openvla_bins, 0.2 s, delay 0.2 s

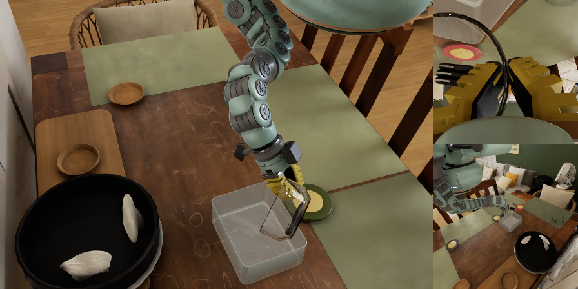R 157 93 909, 50 80 34, 47 -58 67, 1. Camera 871, 1 -70 -71

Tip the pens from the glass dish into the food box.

124 127 129 114 151 119 0
